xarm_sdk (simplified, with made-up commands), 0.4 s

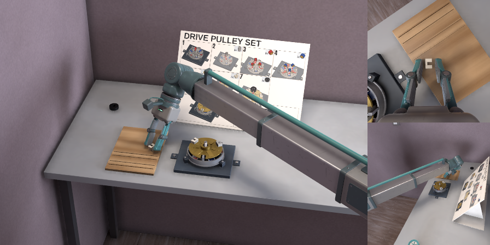R 862 -488 30, 27 46 -85, 86 -51 0, 26. Base. Camera 457 972 1185, 17 -80 -58, -98 -20 0
arm.set_servo_cartesian([861.6, -488.3, 30.0, -179.9, -32.2, 59.5])
arm.set_gripper_position(231)
base.move(0.0, 0.0, 0.0)

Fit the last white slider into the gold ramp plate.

arm.set_servo_cartesian([861.6, -488.3, 51.3, -177.1, -30.4, 54.1])
base.move(-0.1, 0.0, 0.0)
